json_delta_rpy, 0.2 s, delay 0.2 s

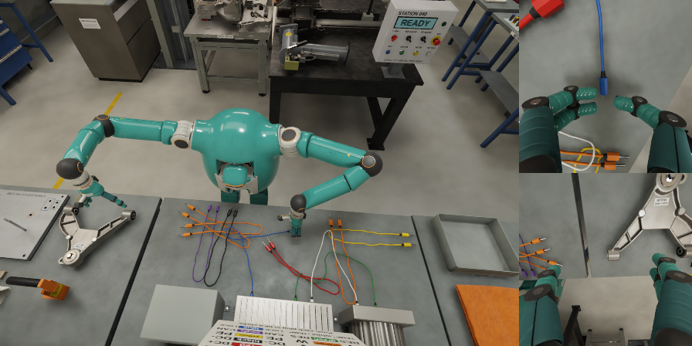R 343 -503 1083, -1 0 -100, 0 -100 0, 126, tips 0 -75 146, 12 74 147, -12 74 147. L 281 282 858, -1 1 -100, -99 -13 1, 20, tips 0 19 129, 12 -18 130, -12 -18 130. Base. Camera 798 165 1972, -59 -5 -80, -8 100 0

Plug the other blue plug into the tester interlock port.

{"left": {"position": {"x": 0.4, "y": -1.0, "z": -3.0}, "rotation": {"roll": 0.0, "pitch": 0.0, "yaw": 0.7}}}
